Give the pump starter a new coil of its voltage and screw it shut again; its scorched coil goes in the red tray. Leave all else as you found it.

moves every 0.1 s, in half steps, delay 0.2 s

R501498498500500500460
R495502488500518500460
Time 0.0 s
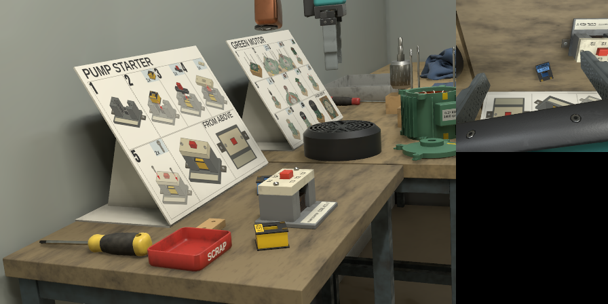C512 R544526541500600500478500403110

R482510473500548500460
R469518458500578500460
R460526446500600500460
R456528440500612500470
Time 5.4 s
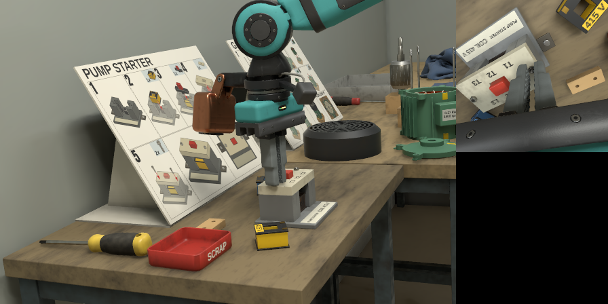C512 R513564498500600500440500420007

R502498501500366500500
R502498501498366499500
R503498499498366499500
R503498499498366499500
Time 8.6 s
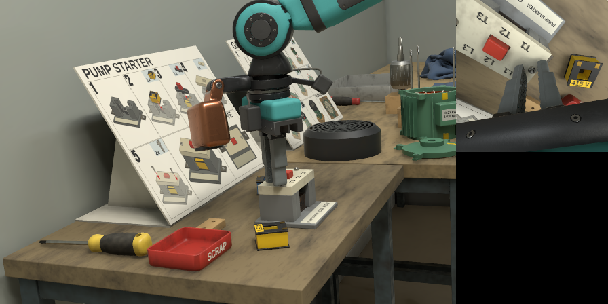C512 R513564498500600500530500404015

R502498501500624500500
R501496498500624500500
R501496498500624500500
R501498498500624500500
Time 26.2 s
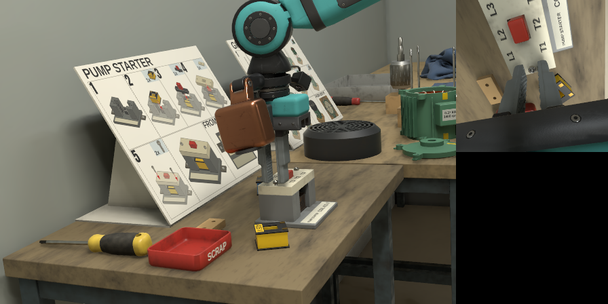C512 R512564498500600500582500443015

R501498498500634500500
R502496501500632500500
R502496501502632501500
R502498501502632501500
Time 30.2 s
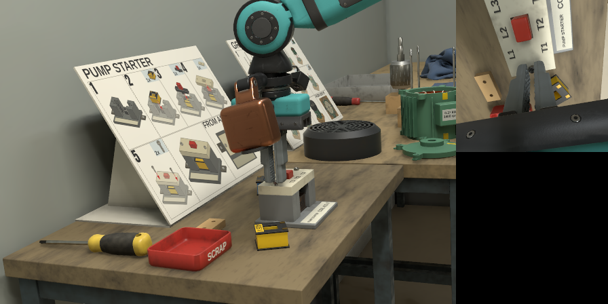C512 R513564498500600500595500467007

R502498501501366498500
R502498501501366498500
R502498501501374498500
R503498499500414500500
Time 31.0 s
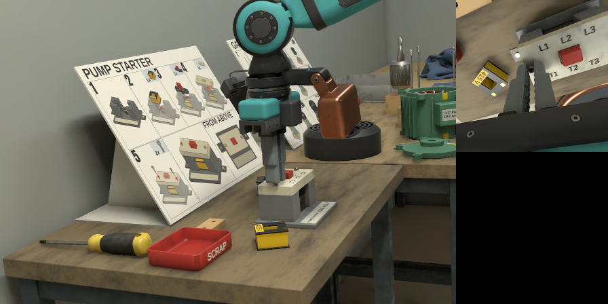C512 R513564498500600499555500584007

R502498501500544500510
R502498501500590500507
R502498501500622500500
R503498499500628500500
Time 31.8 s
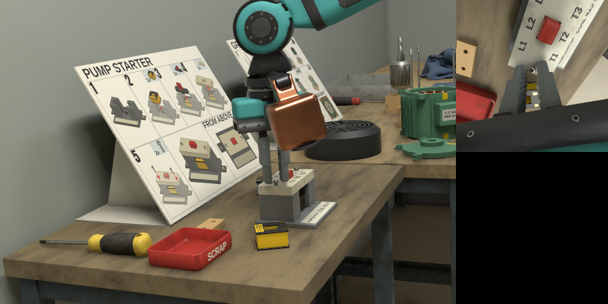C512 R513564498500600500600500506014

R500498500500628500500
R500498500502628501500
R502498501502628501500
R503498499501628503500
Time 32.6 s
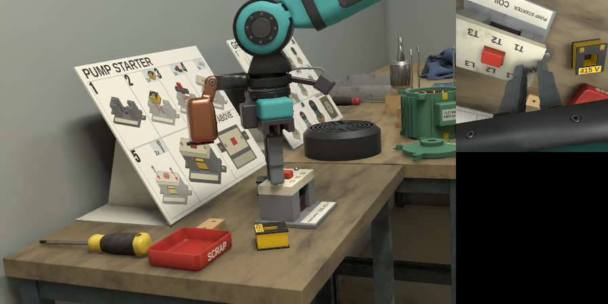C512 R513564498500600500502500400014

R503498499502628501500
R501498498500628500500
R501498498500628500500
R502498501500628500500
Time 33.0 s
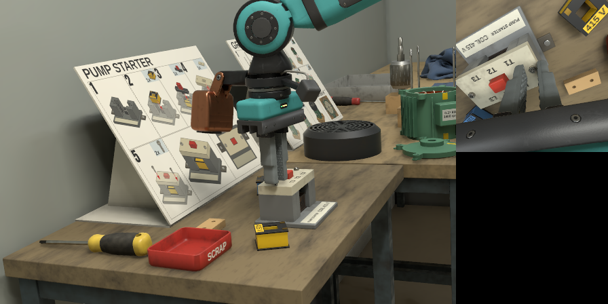C512 R513564498500600500429500429014

R502498501500628500500
R502496501500630500500
R501496498501630498500
R503498499501628498500
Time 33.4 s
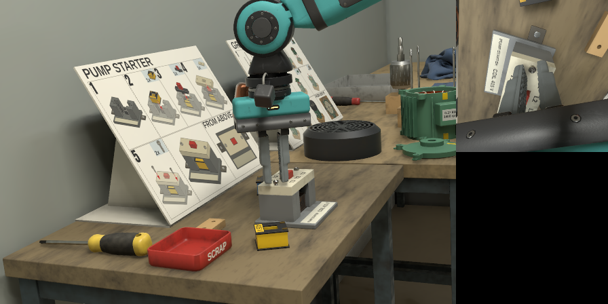C512 R513564498500600500400500502014

R503498499501628498500
R502498501500628500500
R500496500500628500500
R500498500500620500500
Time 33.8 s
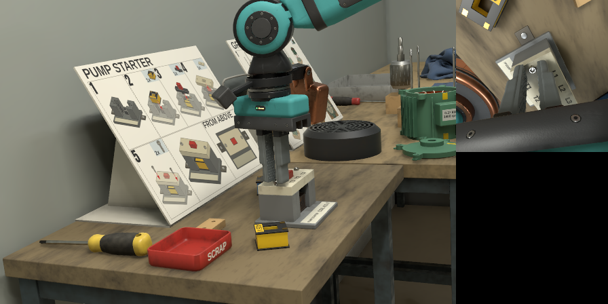C512 R513564498500600500432500574014

R502498501500584500500
R502498501500534500485
R502496501500464500500
R503498499500410500500
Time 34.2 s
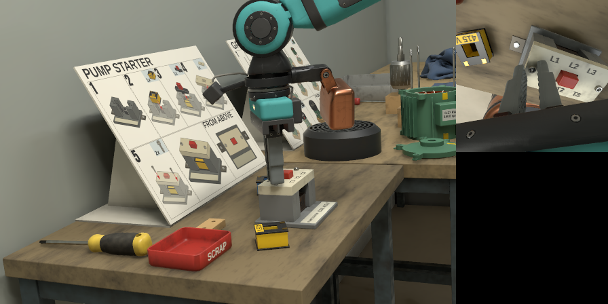C512 R513564498500600500491500600014

R503496499500378500500
R503496499500368500500
R503496499500366500500
R503496499500366500500
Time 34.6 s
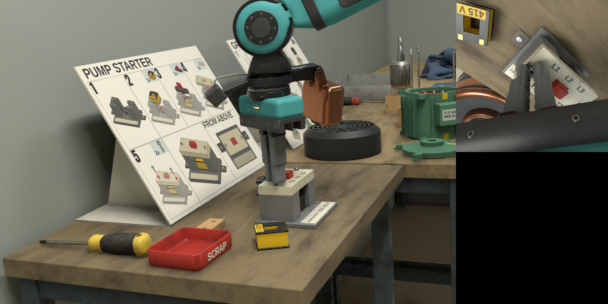C512 R513564498500600500442500581007

R503496499500368500500
R503496499500368500500
R503496499500368500500
R503496499500368500500
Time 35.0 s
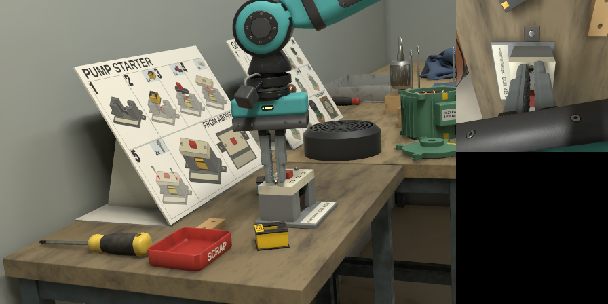C512 R513564498500600500401500512007

R503496499500368500500
R503496499500366500500
R503496499498366499500
R503496499498368499500
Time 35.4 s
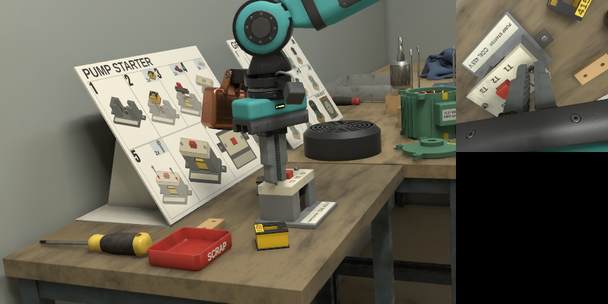C512 R513564498500600501424501435007

R503496499498368499500
R503496499499368502500
R503496499498366499500
R503496499498368499500
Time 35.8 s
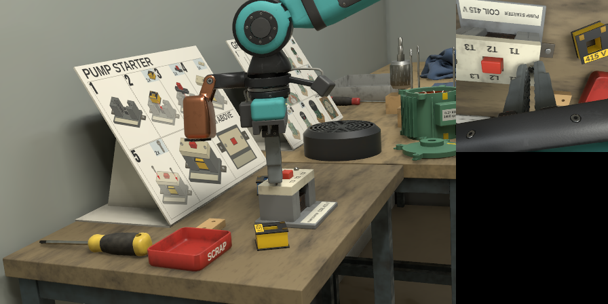C512 R512564498500600501498501400007

R503496499498368499500
R503496499498368499500
R503496499500366500500
R502496501500366500500
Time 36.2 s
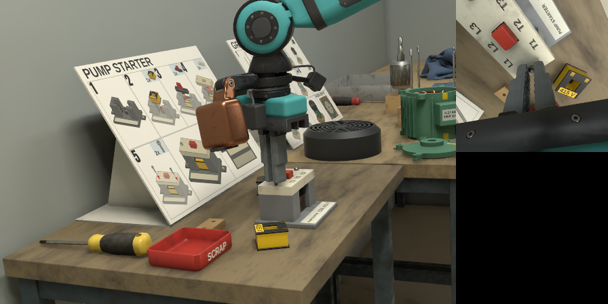C512 R513564498499600500572500431007

R502496501500368500500
R502494501501368498500
R502494501501368498500
R502494501501368498500
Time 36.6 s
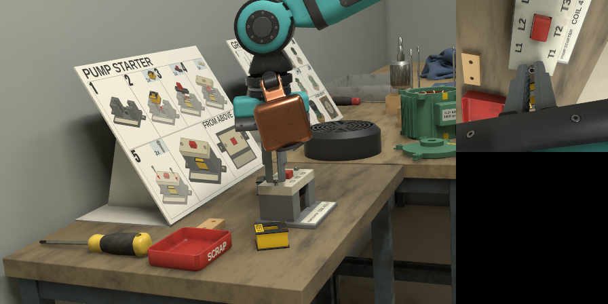C512 R513564498499600500600501507007

R502494501500368500500
R502494501500374500500
R503494499502412501500
hold
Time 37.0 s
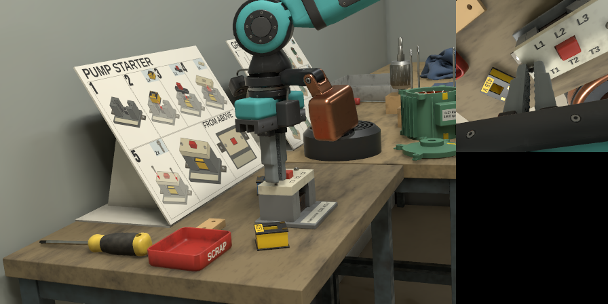C512 R513563498500600499562501578007

hold
R500498500500498500500
hold
hold
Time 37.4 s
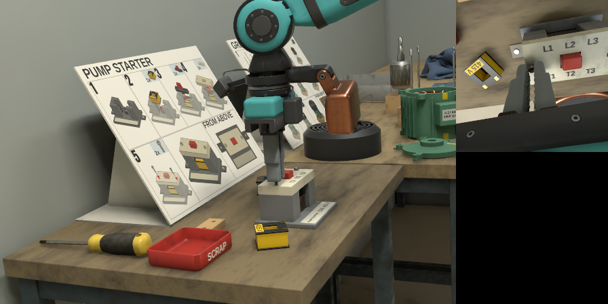C512 R513563498500600500538500593007

R502498501500500500510
R503498499500500500508
hold
hold
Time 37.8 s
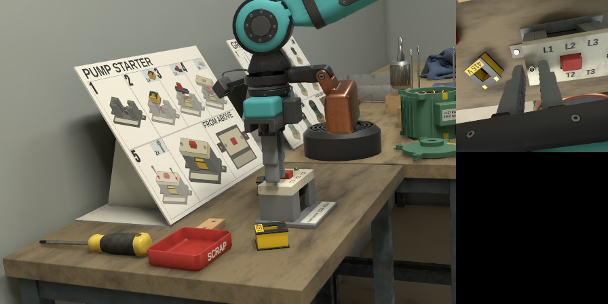C512 R513563498500600500537500593017

R502496501500508500500
R502492501500546500500
R502486501500588500500
R502480501500618500500
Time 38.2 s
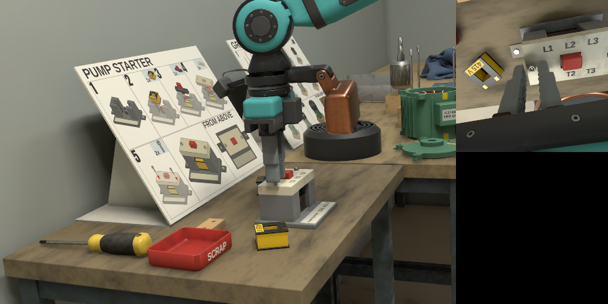C512 R513563498500600500540500592015

R502478501500626500500
R504480502500628500500
R504484504500628500500
R507488513499628502500
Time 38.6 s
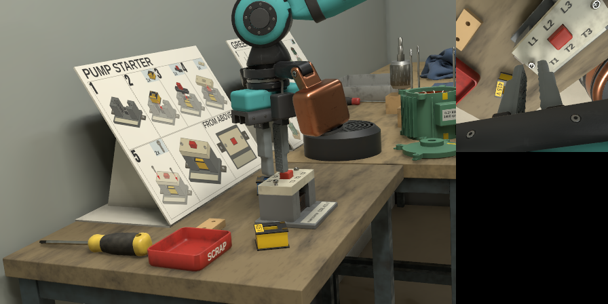C512 R513560498500600500590500544015

R512492521499628502500
R516494526500628500500
R515496528500628500500
R515498528502628501500
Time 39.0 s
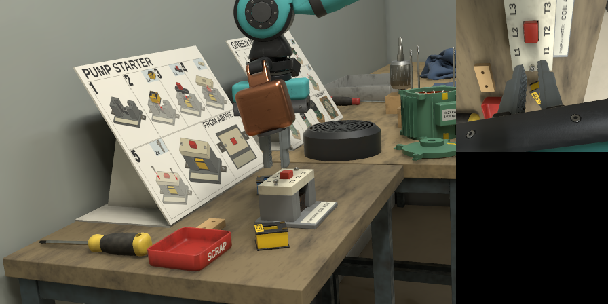C512 R514558501500600500594500465015

R516498530502628501500
R517498529502628501500
R517498529500628500500
R517498529500628500500
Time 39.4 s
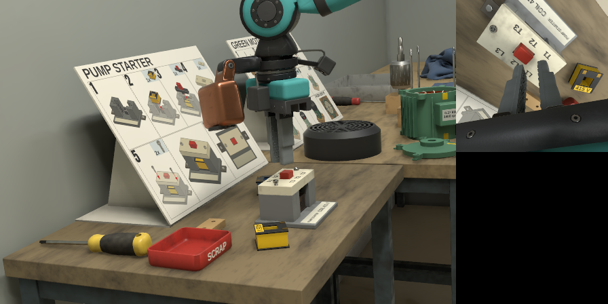C512 R516558506500600500540500408015

R517496529500628500500
R515496528502628501500
R514496529502628501500
R516498530502628501500
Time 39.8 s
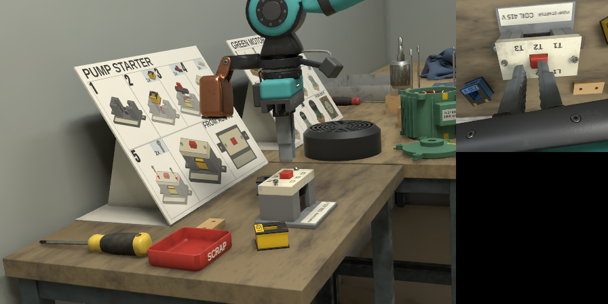C512 R519558511500600499462499408015

R515498528500628500500
R515500523501628498500
R513504520501628498500
R509508513501628498500
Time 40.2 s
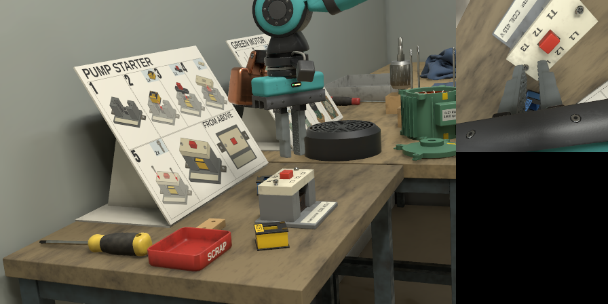C512 R521558516500600500407499464015

R505510507500628500500
R503510504500628500500
R502512501500628500500
R502512501501628498500
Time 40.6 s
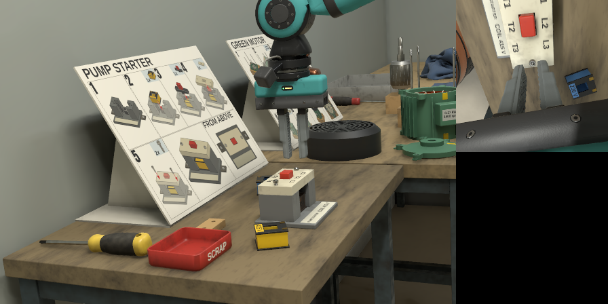C512 R523560519500600500409500542015

R501512498501622498500
R501514498500600500500
R501514498500570500500
R503510499500538500500
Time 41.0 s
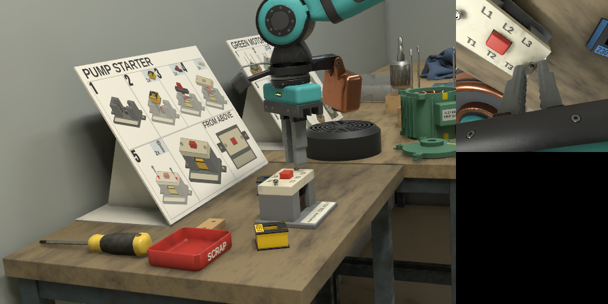C512 R523563519500600500465500594015

hold
hold
hold
R500498500500452500485
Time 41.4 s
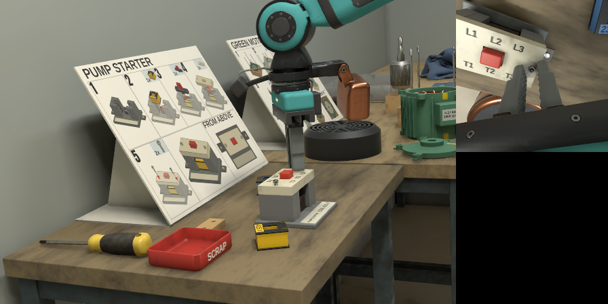C512 R523565519500600500488500599015

R500498500500406500500
R500498500500374500500
R501498498500366500500
R501498498500366500500
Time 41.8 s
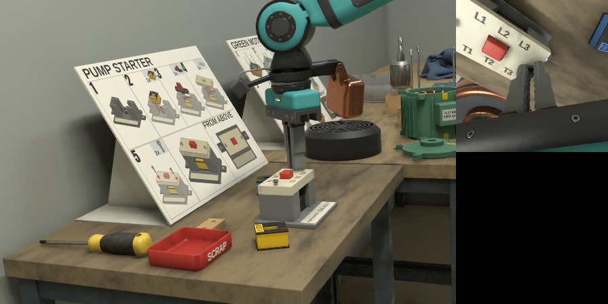C512 R523565519500600500455500589007

R501498498499366502500
R501498498499366502500
R503498499499366502500
R503498499500366500500
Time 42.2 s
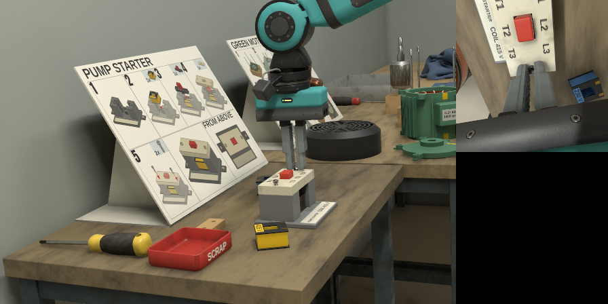C512 R523565519501600500403501526007

R503498499500368500500
R503498499500368500500
R503498499499366502500
R503498499499366502500
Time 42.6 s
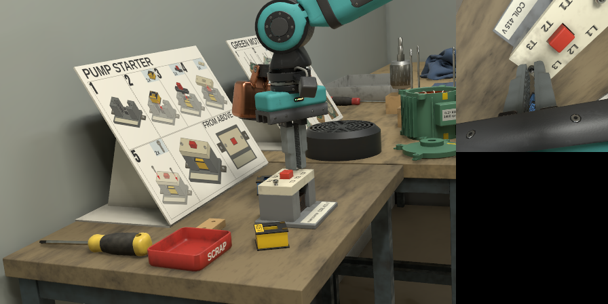C512 R523564519501600500416501446007

R503498499500366500500
R503498499500366500500
R503498499498366499500
R503498499498368499500
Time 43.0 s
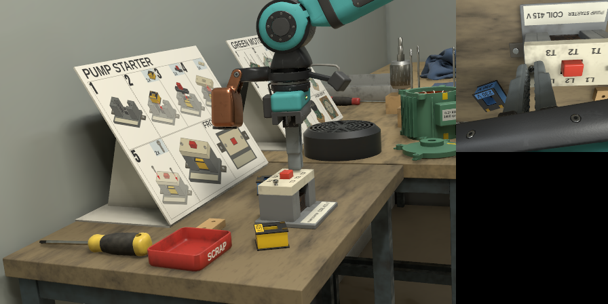C512 R522564519500600501484501401007

R503498499498368499500
R503498499500366500500
R503498499500366500500
R503498499500366500500
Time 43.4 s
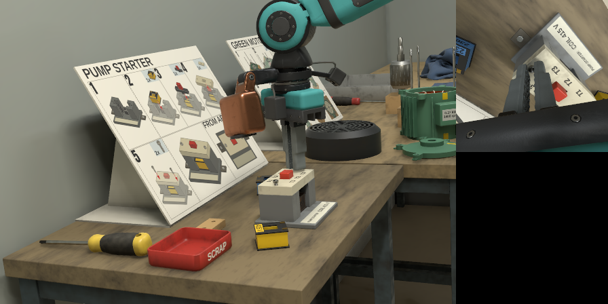C512 R523564519500600500562500422007

R502498501501368498500
R502498501501366498500
R502498501501366498500
R502498501500366500500
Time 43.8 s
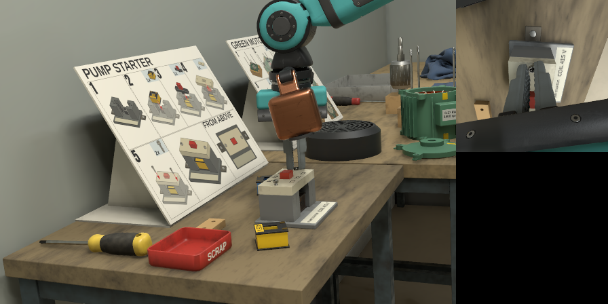C512 R523564519500600500600500494007

R502498501500374500500
R502498501500414500500
R502498501502458501500
hold
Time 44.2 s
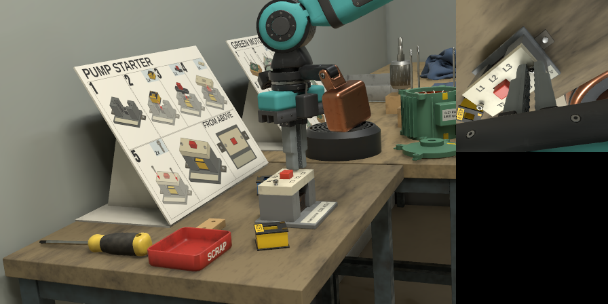C512 R523564519500600499573501568007

hold
hold
R502498501501546498510
R502498501501592498507
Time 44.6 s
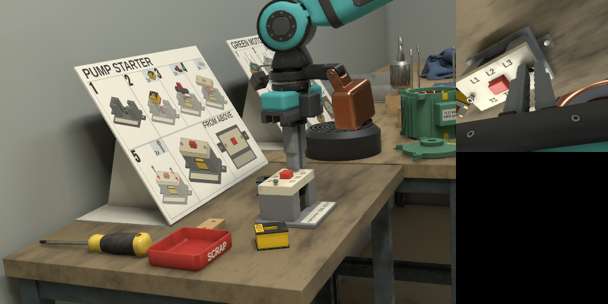C512 R523564519500600500566501575007

R501498498500626500500
R501498498500634500500
R503498499500634500500
R503498499500634500500
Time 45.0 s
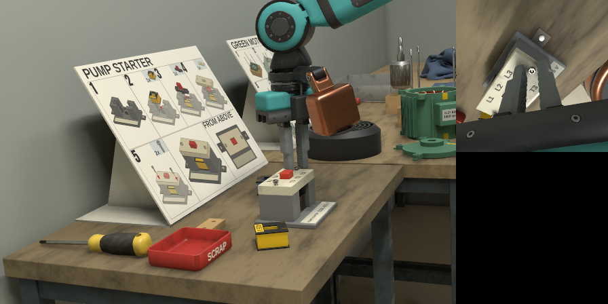C512 R523564519500600500595500530014

R503498499502634501500
R501496498501634503500
R501496498501634503500
R502496501499632502500
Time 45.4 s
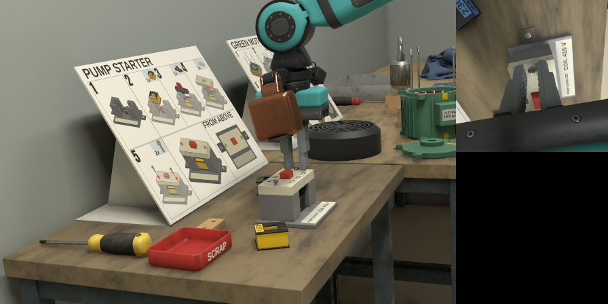C512 R523565519501600500586500449014

R502498501500632500500
R502498501500634500500
R501498498500634500500
R501498498502634501500
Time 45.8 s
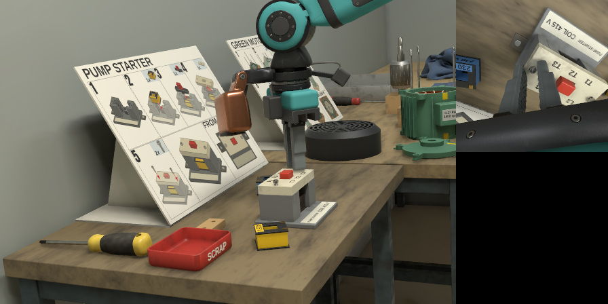C512 R523564519500600500520500402014

R503498499502632501500
R503498499500634500500
R503496499500634500500
R501498498500634500500
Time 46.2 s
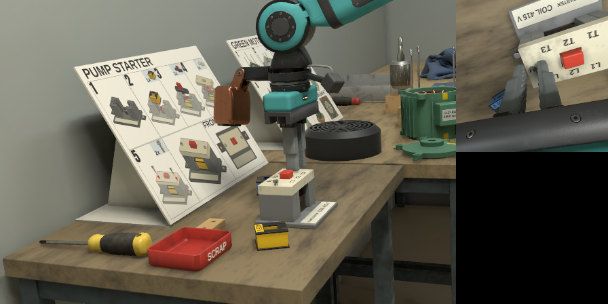C512 R523565519500600500440500420014

R501498498501632498500
R501498498500632500500
R500498500500634500500
R503498499500634500500
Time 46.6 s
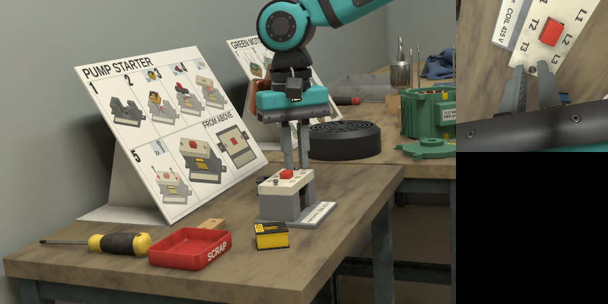C512 R523564519500600500400500491014

R503498499501634498500
R503496499501632498500
R500496500501632498500
R500498500500626500500
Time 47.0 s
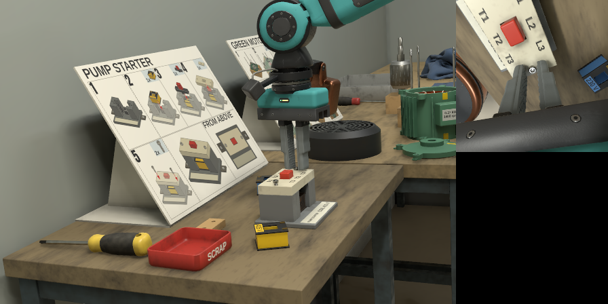C512 R523565519500600500427500568014

R501498498500588500500
R503498499500536500485
R503498499500464500500
R502498501500410500500
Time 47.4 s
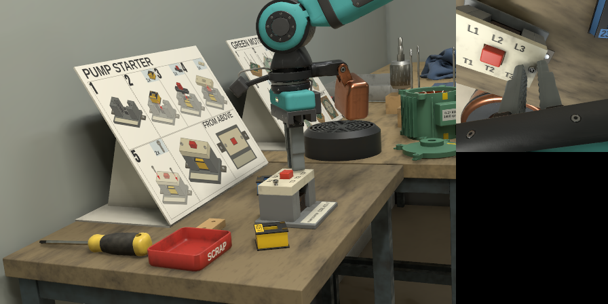C512 R523564519500600500486500599014

R503498499500378500500
R503498499500368500500
R503498499500366500500
R503498499500366500500
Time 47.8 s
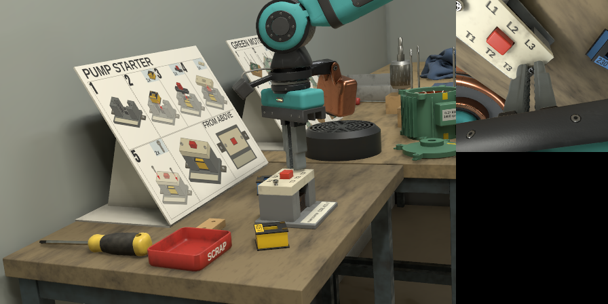C512 R523564519500600500438500578007

R503498499500366500500
R503498499500366500500
R503498499500366500500
R503498499500366500500
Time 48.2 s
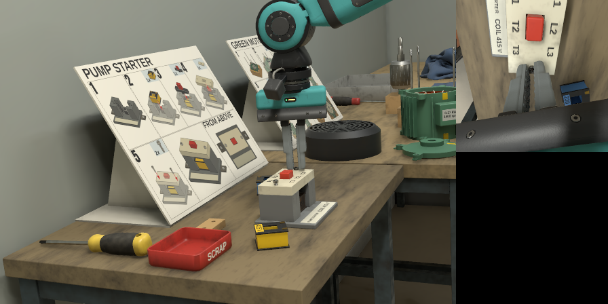C512 R523564519500600500400500505007

R503498499500366500500
R503498499500366500500
R503498499500368500500
R503498499500368500500
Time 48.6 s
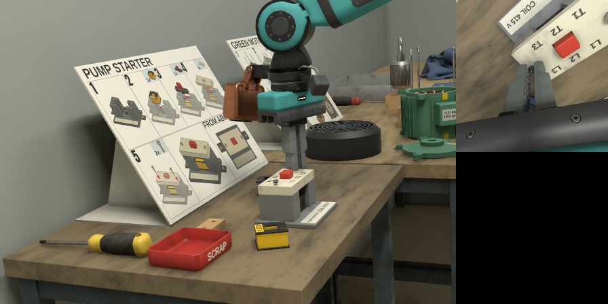C512 R523564519500600500429500429007

R503498499498366499500
R503498499498366499500
R503498499498366499500
R503498499500366500500
